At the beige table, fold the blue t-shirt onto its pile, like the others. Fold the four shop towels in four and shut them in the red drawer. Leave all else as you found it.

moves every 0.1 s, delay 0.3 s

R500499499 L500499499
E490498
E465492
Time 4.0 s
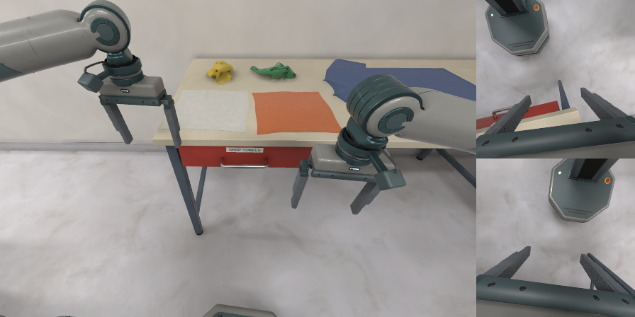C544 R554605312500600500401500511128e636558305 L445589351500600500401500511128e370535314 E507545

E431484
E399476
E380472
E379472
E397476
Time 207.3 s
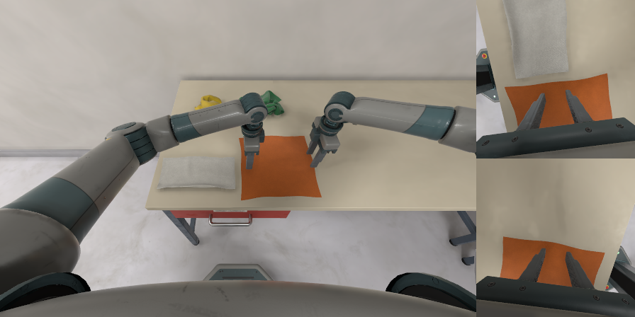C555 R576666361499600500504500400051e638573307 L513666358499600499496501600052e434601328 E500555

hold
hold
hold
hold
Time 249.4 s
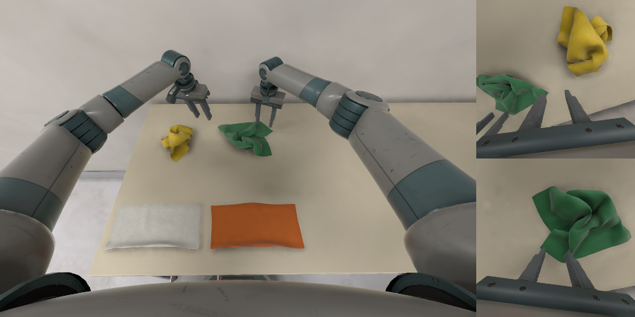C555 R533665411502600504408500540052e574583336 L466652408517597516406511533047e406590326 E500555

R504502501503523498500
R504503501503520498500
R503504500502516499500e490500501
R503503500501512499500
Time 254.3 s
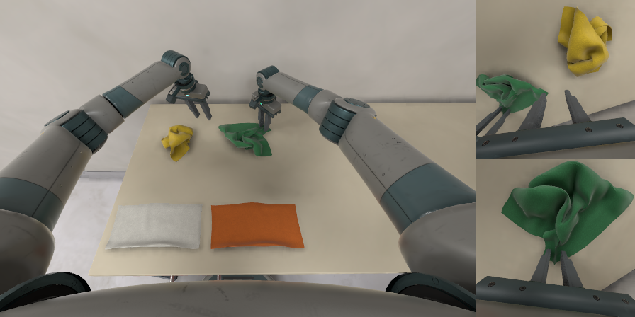C555 R533673413505600505435499576018e569587335 L466652408517597517406511533047e406590326 E500555

hold
hold
hold
R501503497500500499494
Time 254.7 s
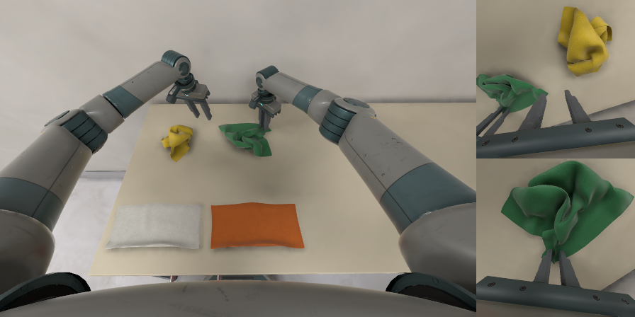C555 R533673413505600505435499576019e569587335 L466652408517597517406511533047e406590326 E500555

R501503497500500499494
hold
hold
hold
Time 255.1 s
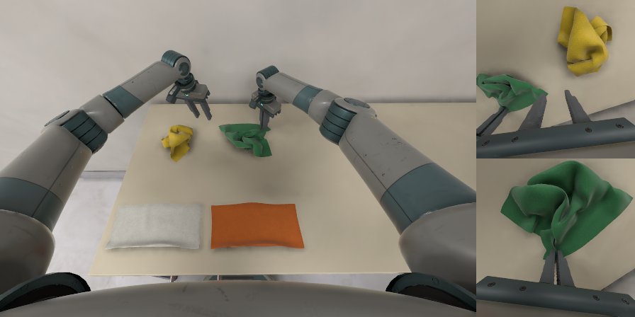C555 R533673413505600506435499576006e569587335 L466652408517597517406511533047e406590326 E500555

R501503497499500500490
hold
hold
hold
hold
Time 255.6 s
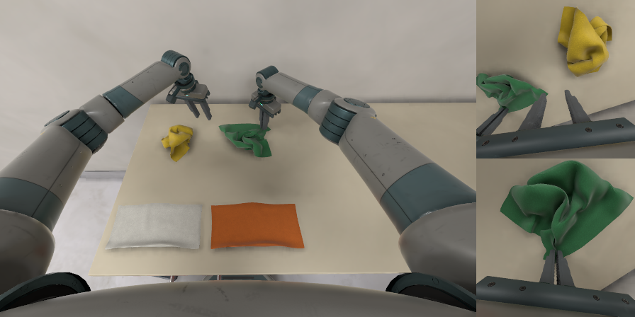C555 R533673413505600506435499576004e569587335 L466652408517597517406511533047e406590326 E500555

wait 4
R501502497501498500500 L503500500500498500500
R501500497502495501500 L505500500500496501500
R502498497503492502500 L510502501500493501500
R504496497504488504500 L514503502499491502503
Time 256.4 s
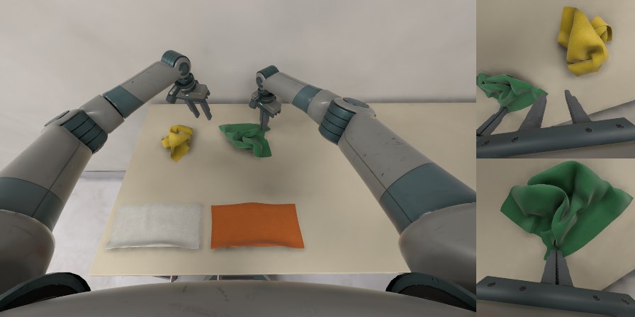C555 R533673413505600505435499576002e569587335 L466652408517597517406511533047e406590326 E500555

R504494497505484505500 L518504503499488502500
R505492497506481507500 L522506503498486502503
R504491497506479508500 L523507503498485503500
R504491498506479509500 L525508503498485503500
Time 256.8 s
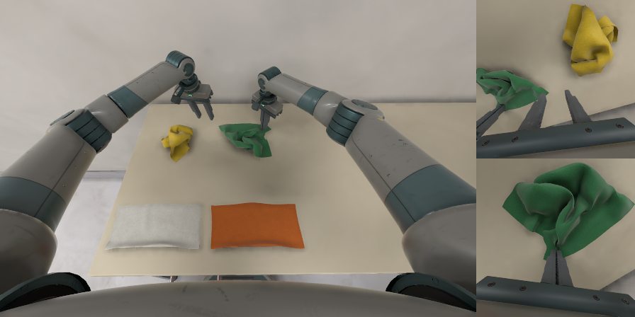C555 R534672412502600509429496570002e574588334 L468653408515597517404510527050e409590327 E500555

R504492499505479510500 L525509504498485503500
R504493499505479511500 L524510504498486503500
R504494498505479511500 L524512503498487503500
R503495498505479512500 L524513503498487503500
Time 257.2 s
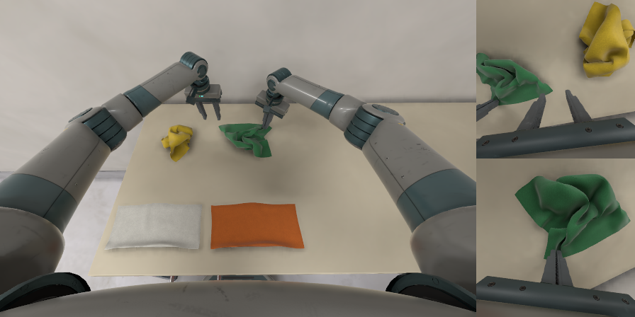C555 R535670412492599514416486553002e585589332 L475655410509598516401507511051e417591329 E500555

R503495498504479512500 L525514502497487503500
R504495499504480513500 L524514503497488503500
R503496499503481512500 L523513502497489503500
R503497498503484511500 L519512502498491503500
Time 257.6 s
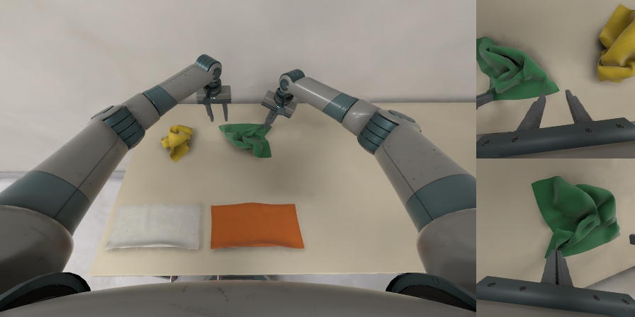C555 R536669412477596516409473532002e594591329 L482659411504599515400505497051e428591332 E500555

R501497498502487509500 L515510501498493502500
R500498498501491507500 L510507500499495502500
L506504499
hold
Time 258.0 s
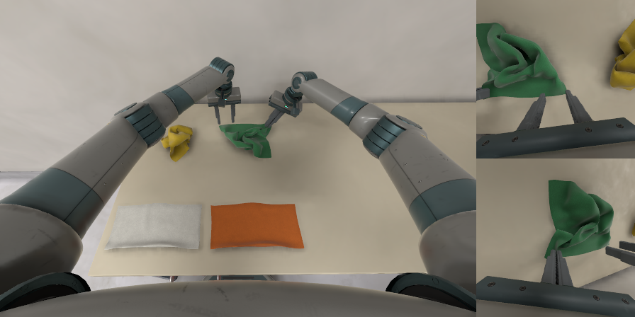C555 R537668411463592512409461513002e598593326 L489664413500599511401501485051e441590333 E500555

R499498499501499501500 L501500498
hold
hold
hold
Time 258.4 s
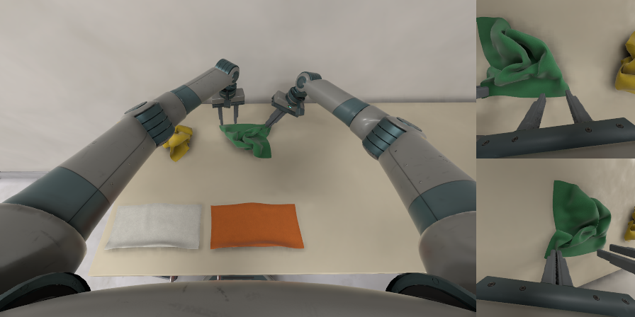C555 R537668411457590510410457508002e598594326 L491665413498599510402500482051e447589333 E500555

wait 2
L498499498
R498499499
hold
L498499498
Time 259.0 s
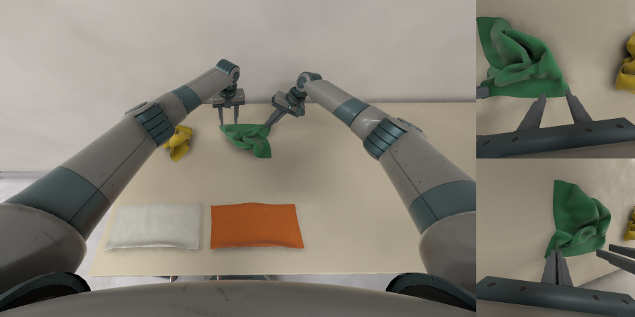C555 R537668411457590511410456507002e598594326 L492665413498599511402500482051e448589333 E500555

hold
hold
hold
L500503499499501500500
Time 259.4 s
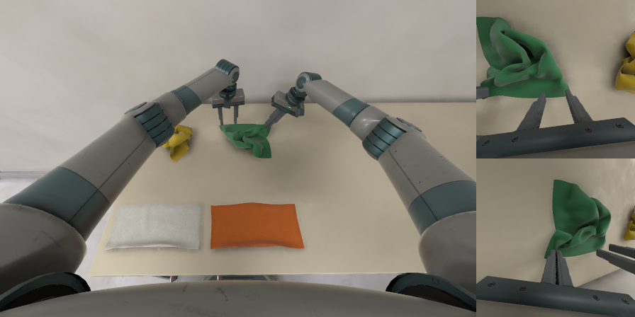C555 R536668412457590511410456507002e598594326 L491666413498599511402500482051e447590333 E500555

L501507500498502499500
L502510500498503499500
L502512500498503499500
L502512500498503499500
L502512500498503499500
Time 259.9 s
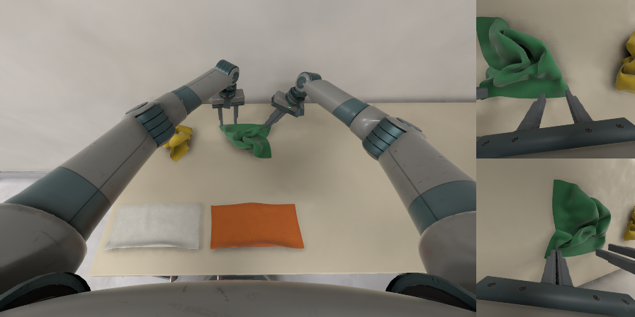C555 R537668412457590511410456507002e598594326 L491667413498600510402500483051e449589333 E500555

hold
L500504498
hold
hold
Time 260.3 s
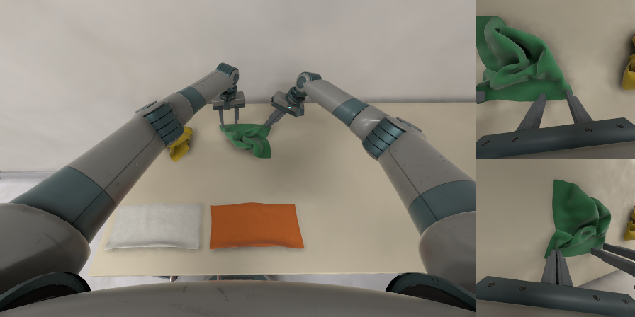C555 R536668412457590511410456507002e598594326 L492671414499600507401500486051e454588333 E500555

hold
hold
hold
hold
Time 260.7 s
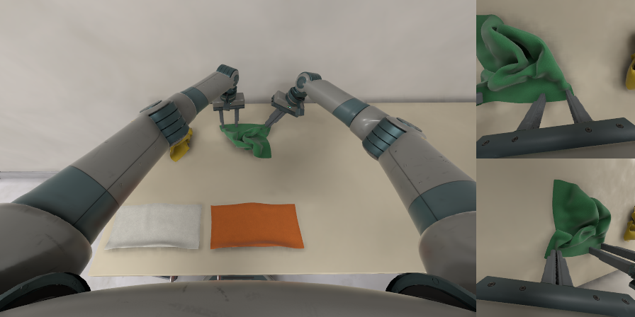C555 R536668412457590511410456507002e598594326 L492672414500600507401501487051e457588333 E500555

L499498496
hold
hold
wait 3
L499499497
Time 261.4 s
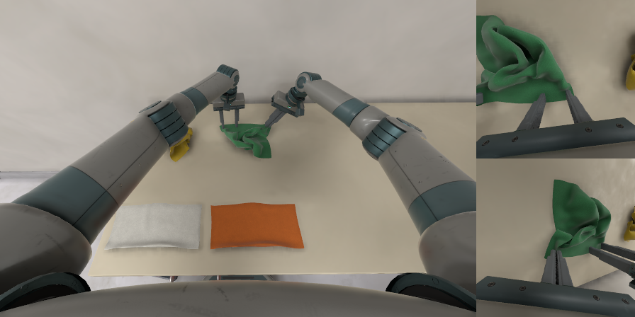C555 R536668412457590511410456507002e598594326 L493672414500600507401501487051e456588333 E500555

L498501497
L498503497
L499504498500500500492
L500502498
L502502498500501500490
L503502498500500500490
L504502498500500500496
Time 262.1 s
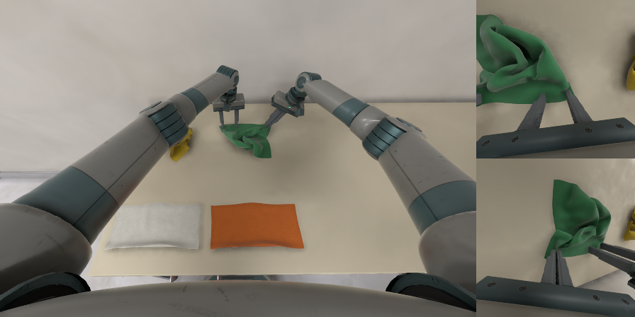C555 R536668412457590511410456507002e598594326 L492673414500600507401500487044e457588333 E500555

L504502497
L504502497501500499492
L504502497
L503502497501500499494
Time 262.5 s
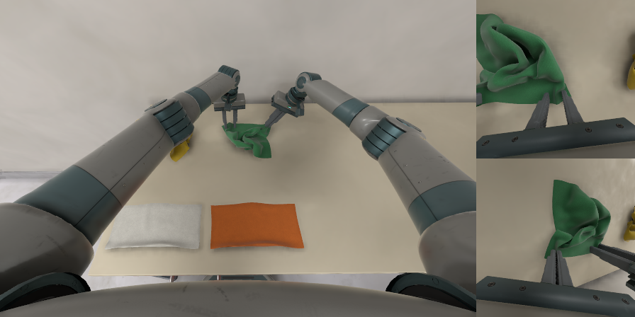C555 R536668412457590511410456507002e598594326 L493673415499600506401500487030e461587333 E500555

L504502497
L504502497500500500493
L505502497
L504502497500500500496
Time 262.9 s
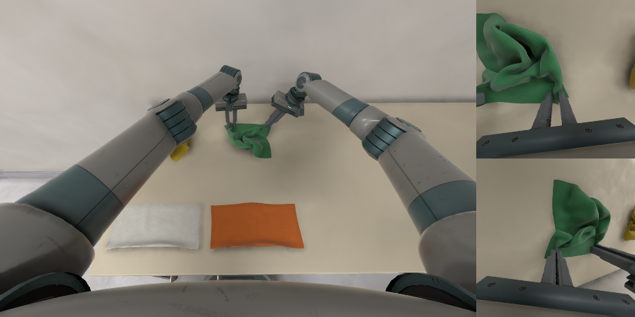C555 R536668412457590511410456507002e598594326 L495673415499600507401500487017e462586333 E500555

L504502496
L504502496
L503502495
L503501495
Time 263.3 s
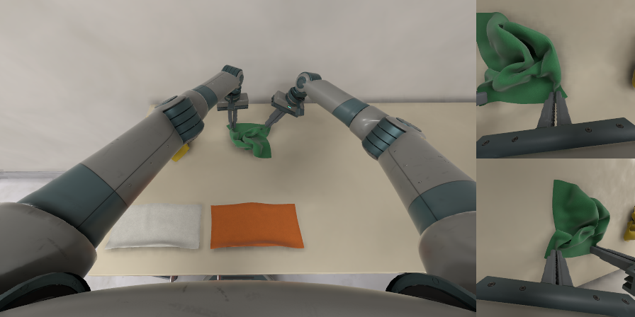C555 R536668412457590511410456507002e597594326 L496673415499600506401500487005e468584333 E500555

hold
hold
hold
L499501495500500499500
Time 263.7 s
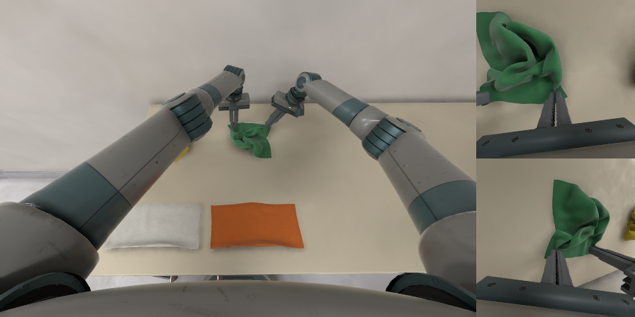C555 R536668412457590511410456507002e597594326 L497673415499600507401500487005e473582332 E500555

hold
hold
R500496498501499499500 L499497496502500498500e471517504
R500494498502499498500 L499493494503501498500e446526504
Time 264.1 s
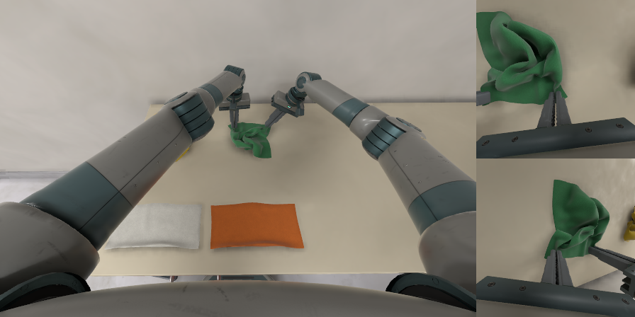C555 R536668412457590511410456507002e598594326 L498673415499600507401500487005e473581332 E500555

R500490498503498496500e505492502 L496486491505502497495e426532503
R500486497505498495500 L494478487506503495500
R501481496506497494500 L494473484507504494500
R503476493507497493500 L495465482509504493500
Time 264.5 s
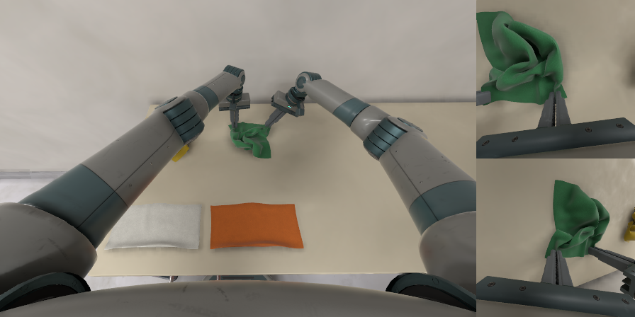C555 R536667411458590512410457506002e598594326 L498672415500600508401501488004e466585332 E500555

R502470492509498493500 L496458479511504493500
R501463488511499492500 L497452477513503493500
R500456484512500493500 L497447474514502492500
R500450479513502493500 L498444472514501492500
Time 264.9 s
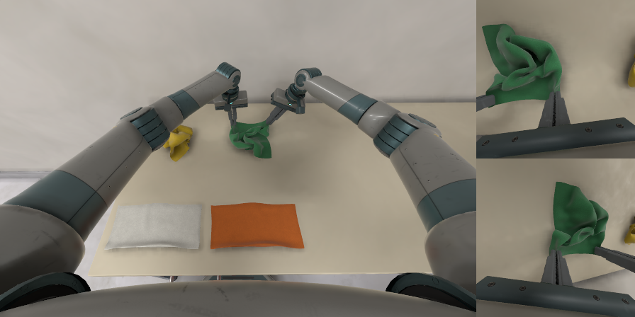C555 R537661411464592517407463501002e603591325 L497664411506598517401507492002e444592332 E500555

R500446474513503493500 L499443470514500493500
R499443469514504494500e529478491 L499443469514500494500e460498491
R499442466514504495500 L499443468514500494500e465496492
R499441465513504496500 L499444467513500495500e470493494
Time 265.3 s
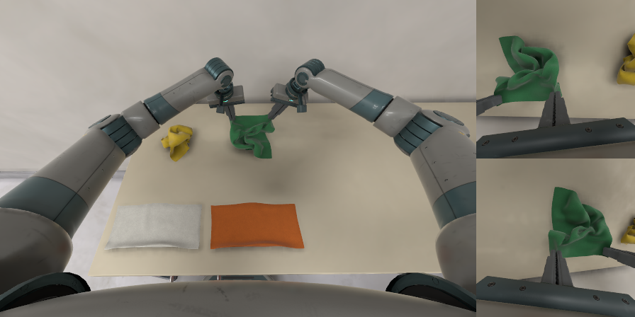C555 R538649406471591529404470498002e612586323 L497649404513594531401516495002e425596329 E500555

R500443464513504497500 L499445466513500496500
R500444464512504498500 L499446465512500498500
R500447464512504499500 L499447464512499499500
R500448463512503500500 L499448463512499500500
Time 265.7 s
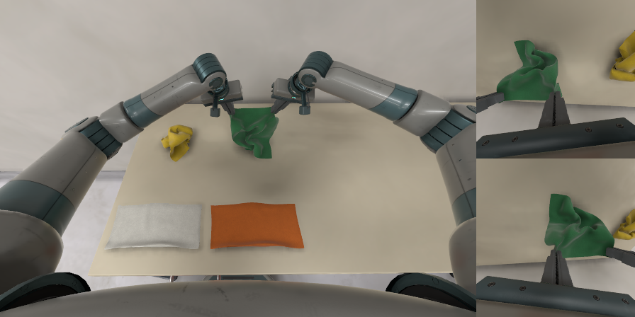C555 R538631397478587543403476498002e622580320 L497632395518588545402522498002e413595326 E500555

R500449463512503500500 L499448462512498500500
R499450461511503500500 L499449461512498500500
R499450460511503500500 L499450460511497500500e503484508
R499453461510502500500 L499453460511497500500e504476511
